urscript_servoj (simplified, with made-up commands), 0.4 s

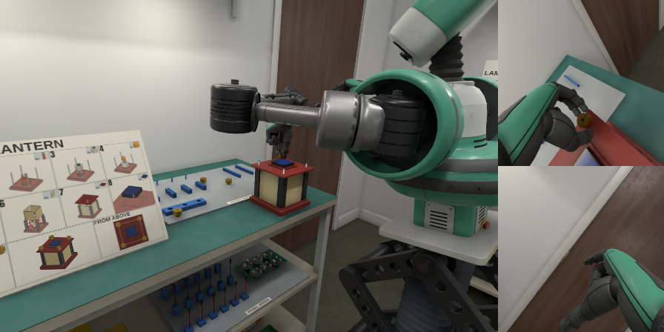R joints 68 96 -48 121 -134 34 -126, 564 -382 330, 65 0 -76, 76 -1 65, 72, tips 16 -12 123, 15 106 123, 6 44 74, -10 40 66, -21 39 59. L joints 102 39 -91 114 63 -69 59, 501 20 160, -2 -1 -100, -93 37 2, 29, tips 15 -24 124, 24 -68 125, 6 -68 125, -10 -41 64, -22 -40 58. Torso joints 224. Base. Camera -177 728 416, 73 -61 -30, -63 -78 4
right: servoj([1.1818, 1.6792, -0.8425, 2.1110, -2.3473, 0.5889, -2.1928])
right: rq_move(64)
right: set_thumb([0.016, -0.012, 0.123])
right: set_index([0.015, 0.106, 0.123])
right: set_middle([0.006, 0.044, 0.074])
right: set_ring([-0.010, 0.040, 0.066])
right: set_little([-0.021, 0.039, 0.059])
left: servoj([1.7733, 0.6855, -1.5821, 1.9863, 1.1012, -1.1956, 1.0248])
left: rq_move(179)
left: set_thumb([0.015, -0.024, 0.124])
left: set_index([0.024, -0.068, 0.125])
left: set_middle([0.006, -0.068, 0.125])
left: set_ring([-0.010, -0.041, 0.064])
left: set_little([-0.022, -0.040, 0.058])
set_torso([0.224])
set_base([0.000, 0.000, 0.0000])

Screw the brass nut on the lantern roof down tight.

right: servoj([1.1867, 1.6810, -0.8347, 2.1124, -2.3333, 0.5942, -2.2028])
right: rq_move(65)
left: servoj([1.8053, 0.3868, -1.5996, 1.8366, 1.0493, -1.7848, 1.9023])
left: rq_move(207)
left: set_thumb([0.015, -0.030, 0.124])
left: set_index([0.024, -0.063, 0.125])
left: set_middle([0.006, -0.063, 0.125])
left: set_ring([-0.010, -0.040, 0.066])
left: set_little([-0.021, -0.039, 0.059])
set_torso([0.221])
